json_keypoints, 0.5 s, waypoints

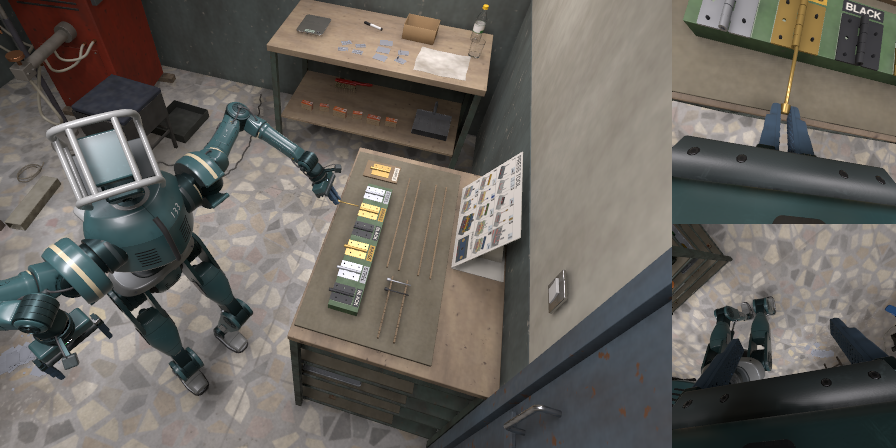R 257 -328 350, 0 0 -100, 0 -100 0, 110. L 288 615 63, 53 21 -82, 35 -94 -1, 10. Base. Camera 888 -287 1317, -33 51 -79, 80 60 5
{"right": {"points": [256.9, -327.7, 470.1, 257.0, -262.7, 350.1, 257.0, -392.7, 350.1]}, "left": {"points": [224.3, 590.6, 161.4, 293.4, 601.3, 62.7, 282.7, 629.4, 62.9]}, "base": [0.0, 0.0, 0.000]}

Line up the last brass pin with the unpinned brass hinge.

{"right": {"points": [256.9, -327.7, 470.1, 257.0, -262.7, 350.1, 257.0, -392.7, 350.0]}, "left": {"points": [227.3, 590.1, 151.5, 294.4, 605.6, 52.8, 287.3, 624.3, 52.9]}, "base": [0.0, 0.2, 0.000]}
